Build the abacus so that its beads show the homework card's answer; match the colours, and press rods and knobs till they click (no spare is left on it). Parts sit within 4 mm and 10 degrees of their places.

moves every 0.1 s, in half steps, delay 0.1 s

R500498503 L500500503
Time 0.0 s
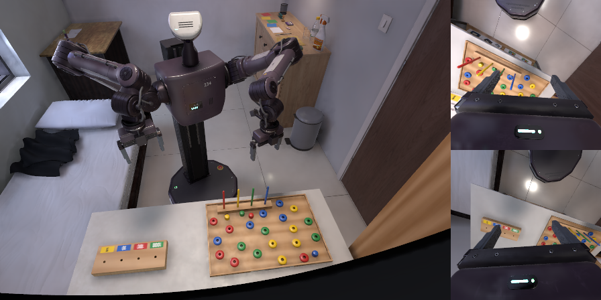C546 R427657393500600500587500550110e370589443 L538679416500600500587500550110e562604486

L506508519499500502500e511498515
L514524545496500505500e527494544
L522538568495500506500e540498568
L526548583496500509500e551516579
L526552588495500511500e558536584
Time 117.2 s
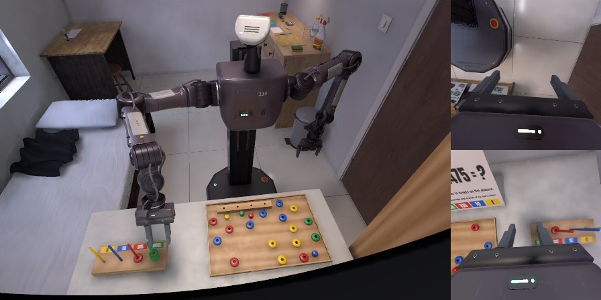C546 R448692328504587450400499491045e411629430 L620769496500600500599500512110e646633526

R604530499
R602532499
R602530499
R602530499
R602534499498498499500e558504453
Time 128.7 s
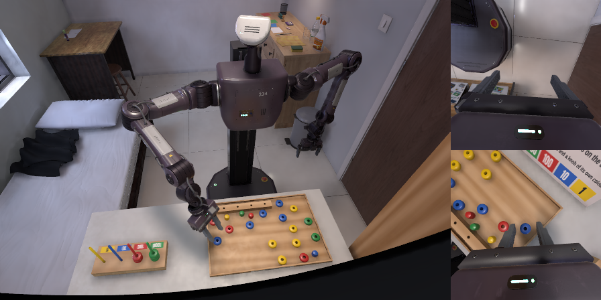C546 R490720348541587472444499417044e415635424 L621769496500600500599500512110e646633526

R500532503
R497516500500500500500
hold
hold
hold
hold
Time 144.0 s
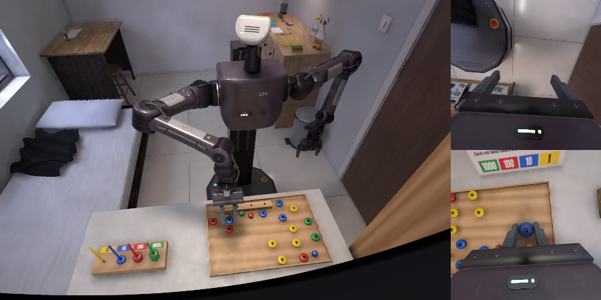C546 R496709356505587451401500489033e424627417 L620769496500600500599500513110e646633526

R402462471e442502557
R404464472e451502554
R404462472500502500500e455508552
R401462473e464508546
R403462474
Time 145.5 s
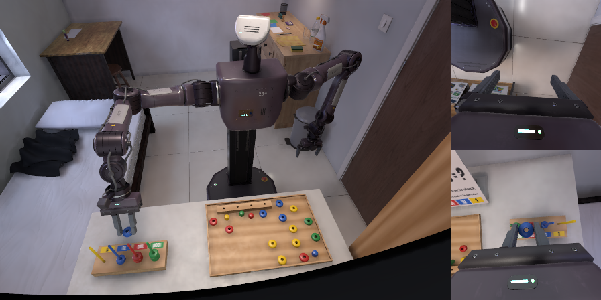C546 R414683331505587451400500490033e406629438 L620769496500600500599500513110e646633526

R434528482
R460542491
R481542499
R496532502
R502516504
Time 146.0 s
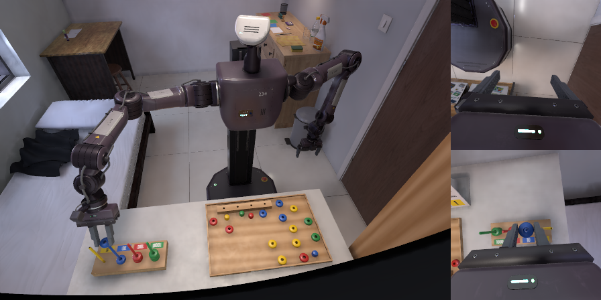C546 R401692327505587451400500490033e407632435 L620769496500600500599500512110e646633526

hold
hold
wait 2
R502498501
R504496501
hold
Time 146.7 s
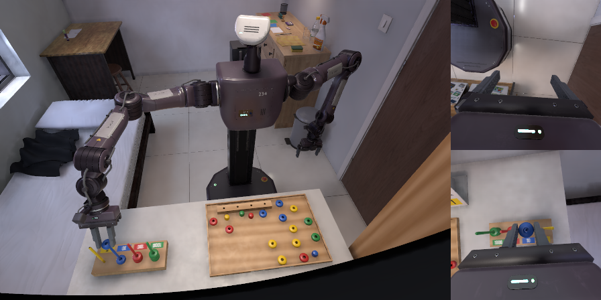C546 R402693327505587451400500491033e407632436 L620769496500600500599500513110e646633526

hold
hold
R499508504
R498516503
R498520503
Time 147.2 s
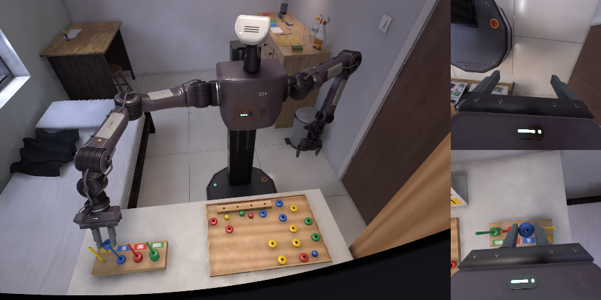C546 R402694327505587451400500491033e407632436 L620769496500600500599500512110e646633526

R500522503
R500530503
R500540503
R500558503
R500576503
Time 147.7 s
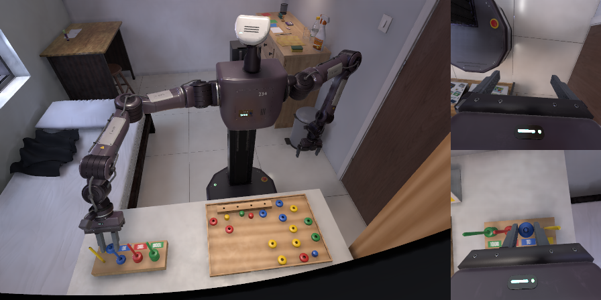C546 R402704327505587451400500491033e407635436 L620769496500600500599500512110e646633526

R499580502498500499500
R502572501
R500554503e504512491
R500532503e506502492
R500512503e505500494
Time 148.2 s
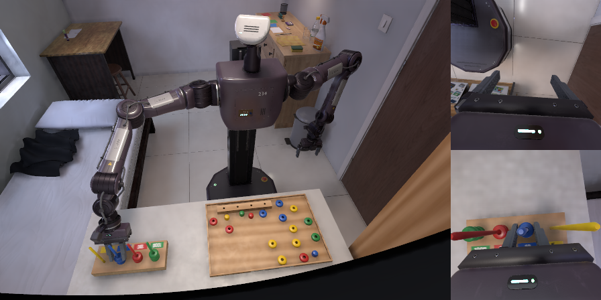C546 R401724327505587450400500491033e407640433 L620769496500600500599500513110e646633526

Re502502497
hold
hold
R502498501500500500514
R502498501500500500511
hold
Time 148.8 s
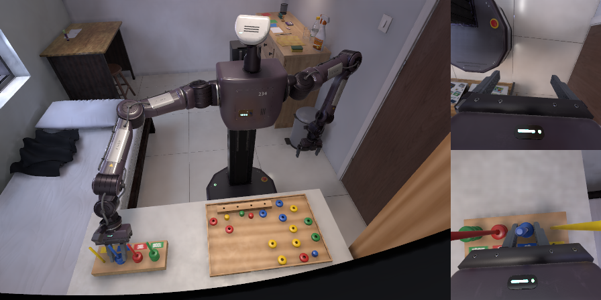C546 R401724327505587450400500491034e407640433 L620769496500600500599500513110e646633526

hold
R502492501
R502468501
R500438503
R500414503
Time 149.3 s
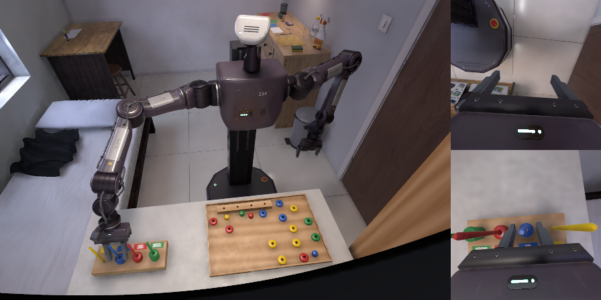C546 R401719327505587450400500491044e407640434 L620769496500600500599500512110e646633526

R503400502
R508398503
R515404506
R538422515
R560442523
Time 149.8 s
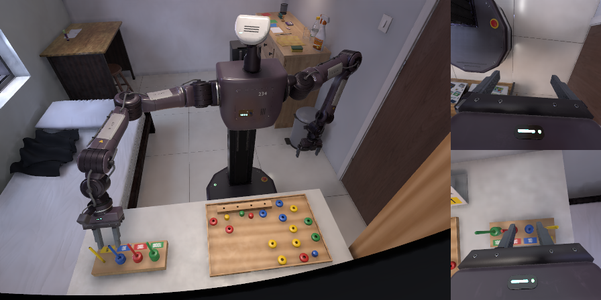C546 R406692329505587450400500491044e406632438 L620769496500600500599500513110e646633526

R579468530
R591488534
R596502535e494498515
R596512535
R597516536
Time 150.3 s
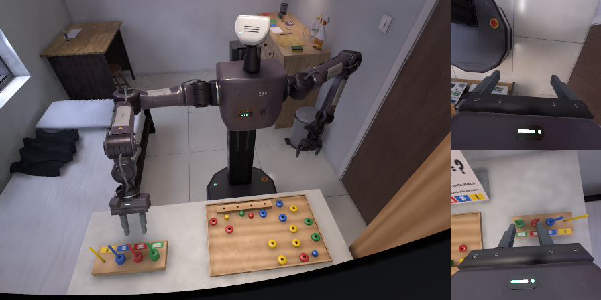C546 R430689338505587450400500491044e404632442 L620769497500600500599500512110e646634526

R595518536
R595516536
R595518536500498500500
R595518536e515486476
R596518535e521480468
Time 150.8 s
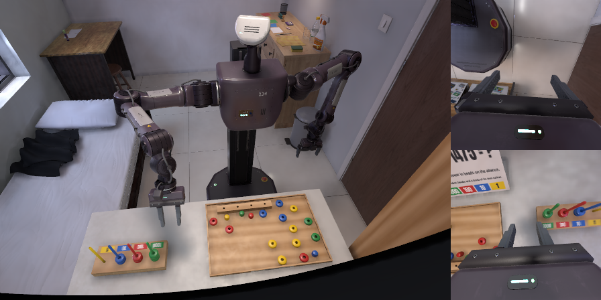C546 R456695347505587450400500490044e406631438 L620769496500600500599500512110e646634526

R596516535e525482462
R595516536e532482456
R593516535e540478452
R595518536
R595518536
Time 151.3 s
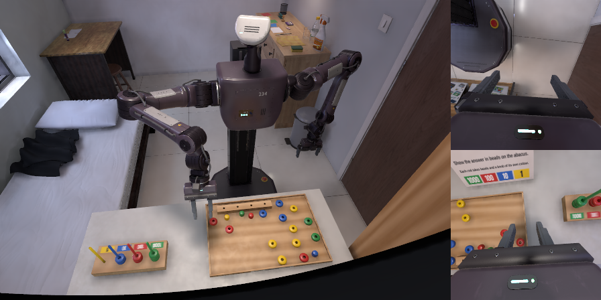C546 R483700357505587450400500490044e416626426 L620769496500600500599500512110e646634526

R593516535
R593516535
R593516535e580484444
R593518535500498500500e586484449
R593518535e591492452
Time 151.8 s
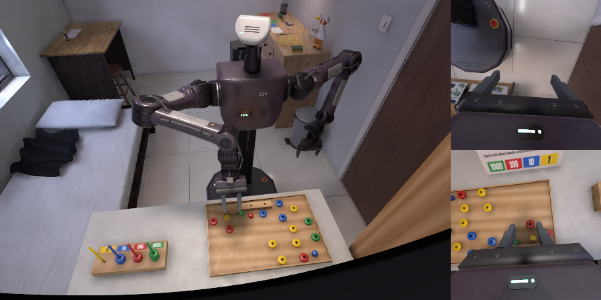C546 R509705367505587450401500490044e436621411 L621769496500600500599500513110e646633526

R591522534e595500458
R590528536e603492466
R584540534e606490476
R575550529e596508480
R551558522e569530483
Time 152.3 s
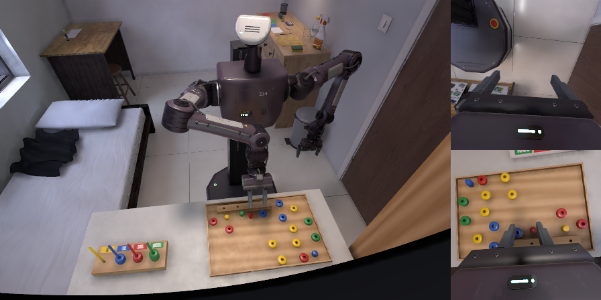C546 R532713375505587450401500489044e460620403 L621770497500600500599500513110e646633526

R528560513e544536487
R511548505
R500532503
R498516503
hold
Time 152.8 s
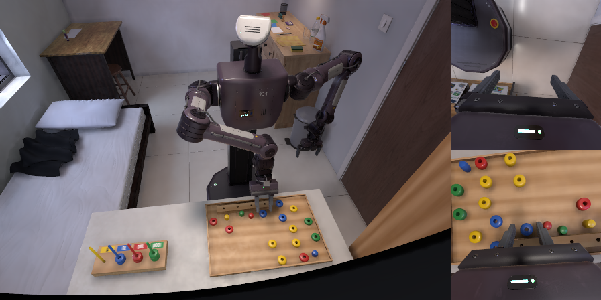C546 R538726377505587450401500489044e471628400 L621769496500600500599500512110e646633526

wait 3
R497498500
R494498501
hold
R497500500
hold
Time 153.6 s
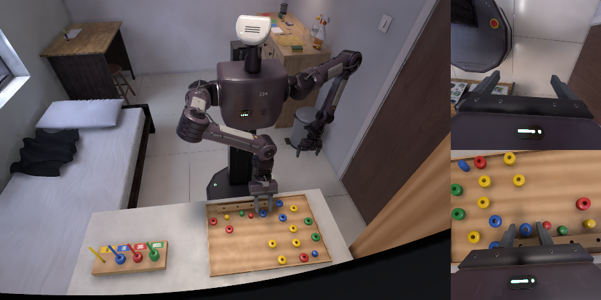C546 R537726377505587450401500489044e471628400 L621769496500600500599500512110e646633526

hold
R499518502
R502536501
R500536500
R499526502498498499500
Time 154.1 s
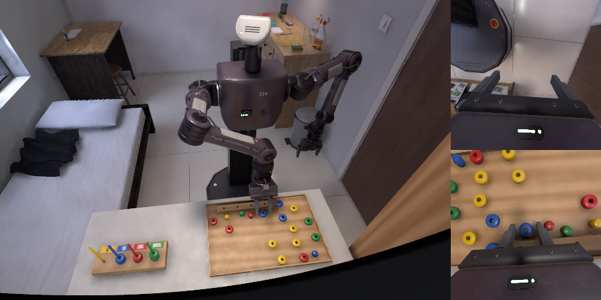C546 R537732377505587450401500489044e472632399 L621769496500600500599500512110e646633526

R499514502
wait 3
R499498502500500500460
R499498502500500500460
R499498502500500500460
hold
hold
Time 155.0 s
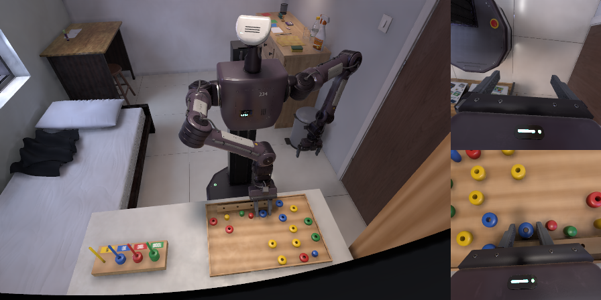C546 R538734377506586450401500488042e473633399 L621769497500600500599500512110e646633526

R496498502500500500466
hold
hold
R496484499
R488456496
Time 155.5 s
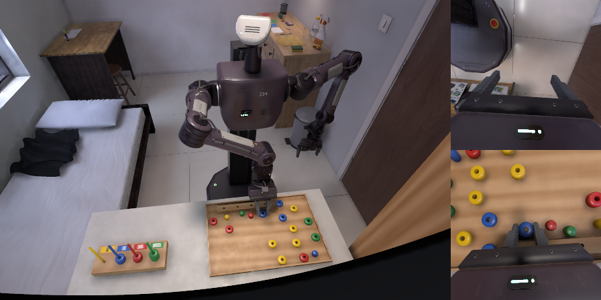C546 R537734377506586450401500488031e472632399 L621769496500600500599500512110e646633526

R470434491
R449426485e437450516
R429432478e419454523
R417444472501502498500e407466529
R411454470
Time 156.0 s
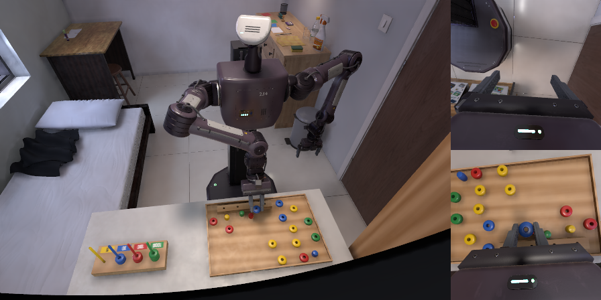C546 R525717372506586450401500489031e452621404 L621770497500600500599500513110e646633526

R407462468
R407466468
R406466469
R406468469
R405468468e429504557
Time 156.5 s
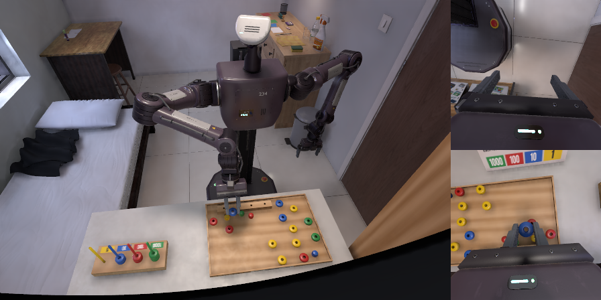C546 R502707364506587450401501489031e431620415 L621769496500600500599500513110e646633526

R405468468
R406468466499502502500
R406468466
R406468469
R406466469
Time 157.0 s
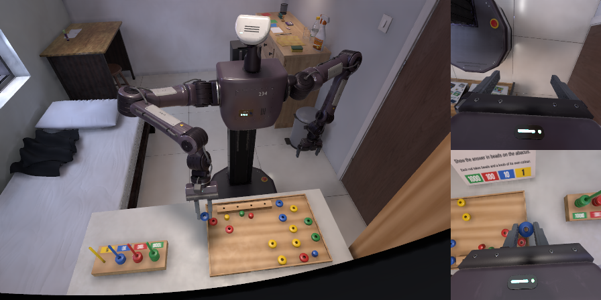C546 R476699354505586450401500490031e413624430 L620769497500600500599500513110e646633526

R405466468
R405468468
R407468468500502500500
R407466468
R407468468
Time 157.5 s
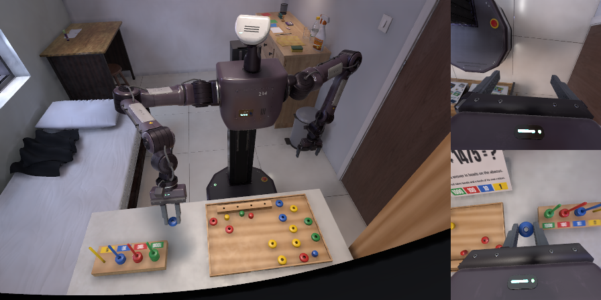C546 R450690345505587450400500490031e405629440 L620769496500600500599500513110e646633526

R405472468
R405474468
R405478468
R405484468
R405494468
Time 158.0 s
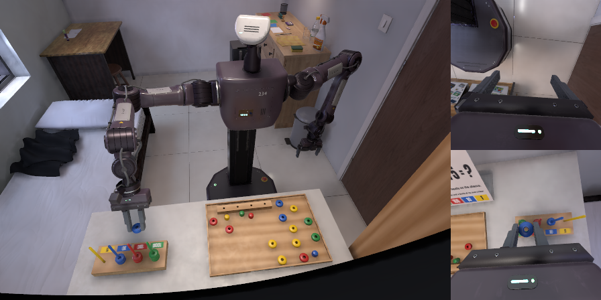C546 R421682334505587450400501490031e405629441 L620769496500600500599500512110e646633526

R409506469
R426524476499502502500e514494478
R452538485
R477540494
R493538500
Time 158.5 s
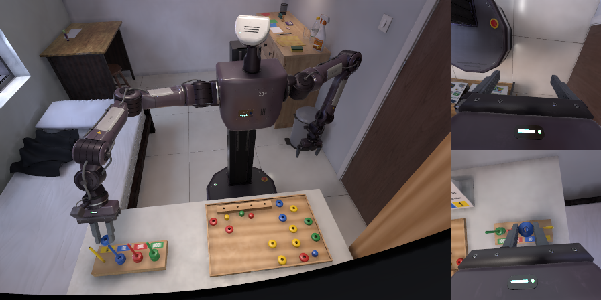C546 R403687327505587450400500491031e407629436 L620769496500600500599500512110e646633526

R499524502e497518498
hold
hold
hold
hold
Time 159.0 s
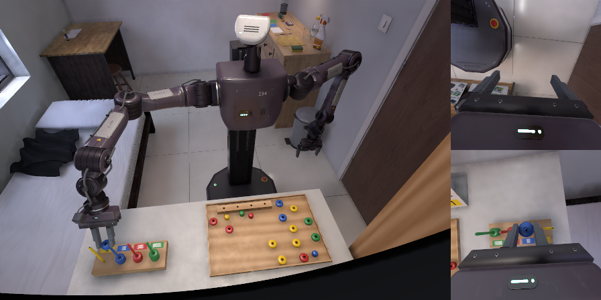C546 R401693327504586450400500491031e407632436 L620769496500600500599500513110e646633526

hold
hold
R503498502
hold
R503498502
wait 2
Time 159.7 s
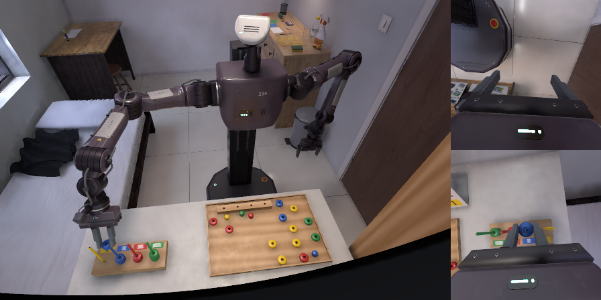C546 R402693327504586450400500491031e407632436 L620769496500600500599500512110e646633526

R498506503
R495516506
R496524505
R500530503
R500542503
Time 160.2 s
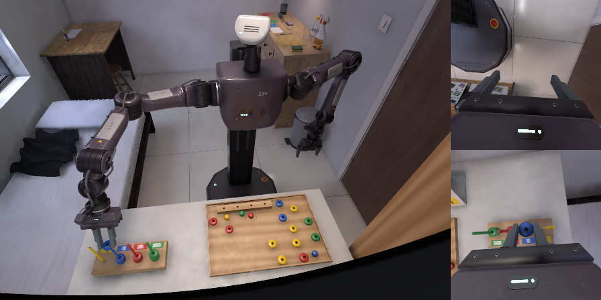C546 R401698327504587450400500491031e406633436 L620769496500600500599500512110e646633526

R500558503
R502576501
R502584501
R500568503
R500542503
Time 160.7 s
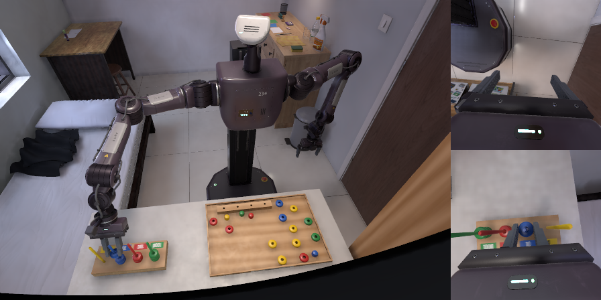C546 R401715327504587450400500491031e406638435 L620769496500600500599500513110e646633526

R500518503
hold
hold
R500498503500500500515
R500498503500500500513
hold
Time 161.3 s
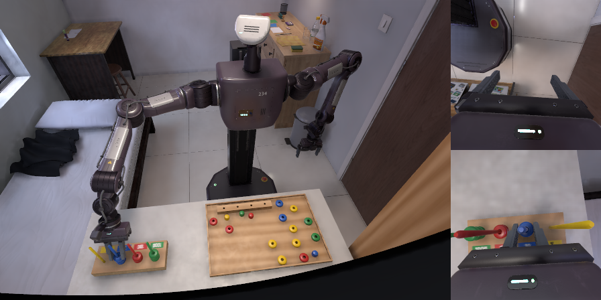C546 R401721328504586450400500491031e407640435 L620769496500600500599500513110e646633526

hold
R502492501
R502466501
R502438501
R500412503
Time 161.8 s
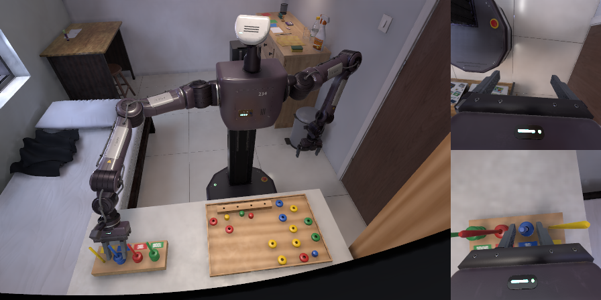C546 R401716327504586450400500491044e406638436 L620769496500600500599500512110e646633526

R503402502
R515402506e503468502
R532412511e502470504
R557434517e497482510
R578458522
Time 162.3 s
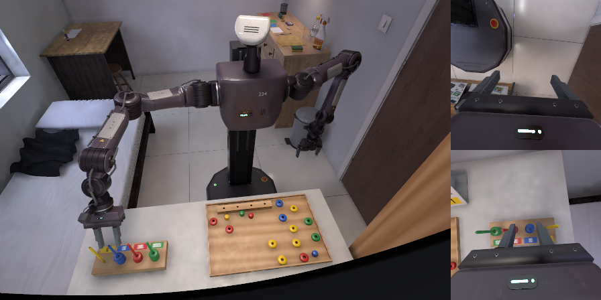C546 R405694329505586450400500491044e406633438 L620769496500600500599500512110e646633526

R592480527
R598496529
R601508528
R599514530
R599514530501498498500e506490492
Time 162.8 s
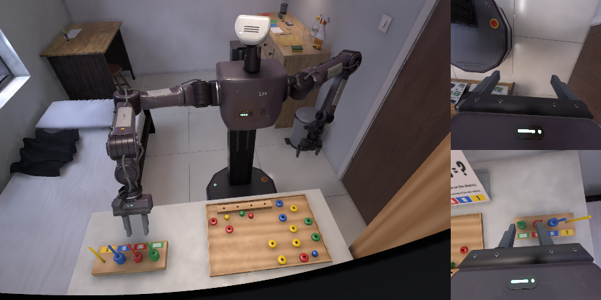C546 R432689336504586450400500491044e404632440 L620769496500600500599500513110e646633526

R599514530
R599514527
R598516529
R599516530
R599514530
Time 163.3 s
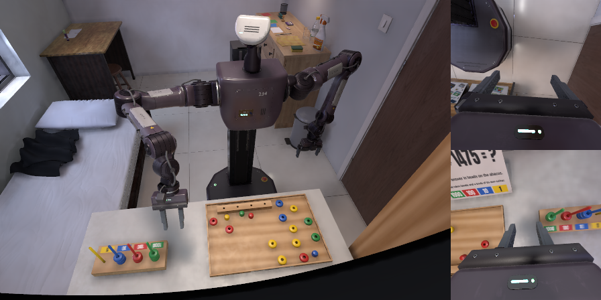C546 R459694344505587450400500491044e409629433 L620769496500600500599500512110e646633526

R599514530e537478455
R598514529e544476453
R598514529e548480451
R598516529e559482446
R598516529500498500500
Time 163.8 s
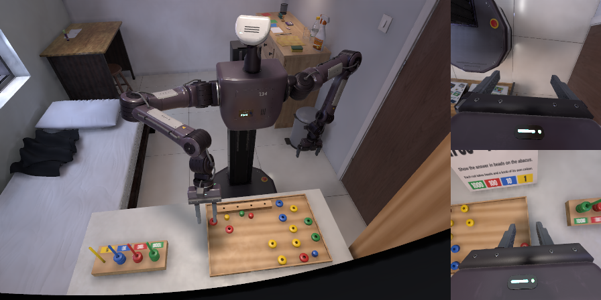C546 R487698352505587450400500491044e422624420 L620769497500600500599500512110e646633526

R598514529
R597514530
R595514529
R596514528e589492458
R596514528e595494465
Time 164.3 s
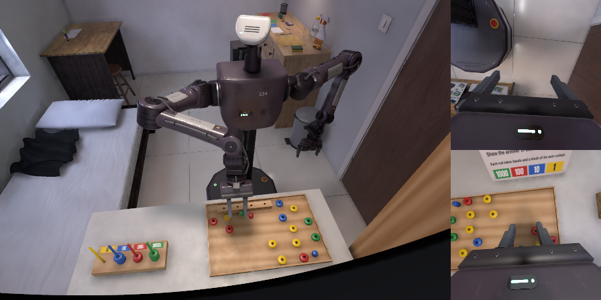C546 R514703360505587450401500490044e444621407 L621769496500600500599500512110e646633526

R597516530e598500470
R597516530e604494479
R596518528e606486490
R593524528e603502493
R587536526500498500500e595520495
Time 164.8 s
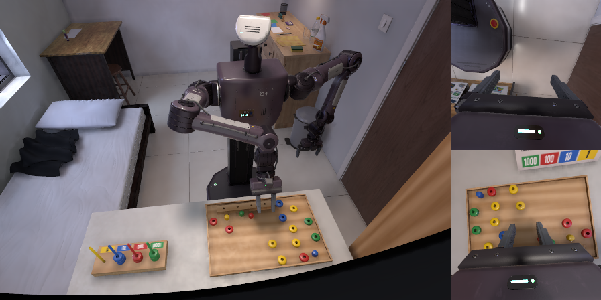C546 R542708367505587450401500490044e473620402 L621770496500600500599500512110e646633526

R580548523e587530499
R554558517
R531558512
R511548505
R500534503
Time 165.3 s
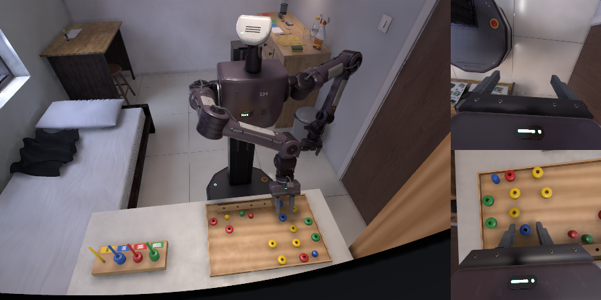C546 R558721372505587451401500489044e488628402 L621770496500600500599500512110e646633526

R499516502
hold
hold
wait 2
R496498502
R494498501
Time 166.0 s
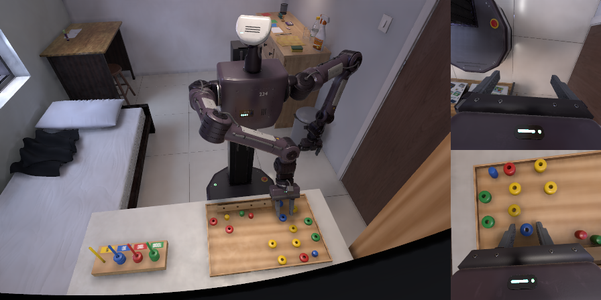C546 R558726372506587450401500489044e489631402 L621769497500600500599500513110e646633526

hold
hold
hold
R497520500
R499538502
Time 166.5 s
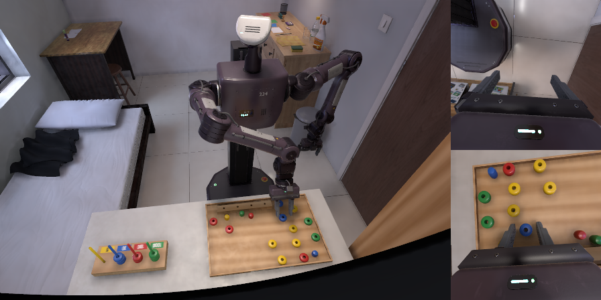C546 R558728372505587450401500489044e489632401 L621769497500600500599500512110e646633526

R499538502
R499526502
R499512502
hold
hold
